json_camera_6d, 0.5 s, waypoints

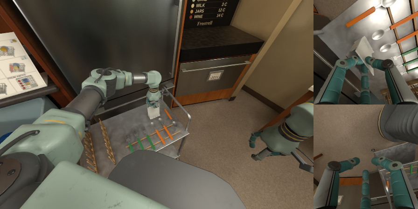R 401 187 471, 0 66 75, -94 -25 22, 34, tips 0 -25 146, 22 12 146, -21 12 147. L -18 11 833, 0 67 74, 47 66 -59, 3, tips 0 6 145, 7 -8 144, -8 -8 143. Base. Head 20 48. Camera 916, 0 -67 -75
{"right": {"position": [0.401, 0.187, 0.471], "rotation": [-0.337, 0.703, -0.626, -0.941, -0.253, 0.224], "gripper": 0.034, "thumb": [0.000, -0.025, 0.146], "index": [0.022, 0.012, 0.146], "middle": [-0.021, 0.012, 0.147]}, "left": {"position": [-0.018, 0.011, 0.833], "rotation": [0.882, -0.352, 0.313, 0.471, 0.656, -0.590], "gripper": 0.003, "thumb": [0.000, 0.006, 0.145], "index": [0.007, -0.008, 0.144], "middle": [-0.008, -0.008, 0.143]}, "base": [0.000, 0.000, 0.000], "head": [0.349, 0.836]}

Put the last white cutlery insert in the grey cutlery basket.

{"right": {"position": [0.401, 0.187, 0.471], "rotation": [-0.345, 0.700, -0.625, -0.939, -0.256, 0.231], "gripper": 0.034, "thumb": [0.000, -0.025, 0.146], "index": [0.022, 0.013, 0.147], "middle": [-0.022, 0.012, 0.147]}, "left": {"position": [-0.018, -0.059, 0.755], "rotation": [0.886, -0.347, 0.307, 0.463, 0.659, -0.593], "gripper": 0.000, "thumb": [0.000, -0.005, 0.139], "index": [0.002, 0.003, 0.139], "middle": [-0.005, 0.002, 0.140]}, "base": [0.000, 0.000, 0.000], "head": [0.350, 0.836]}
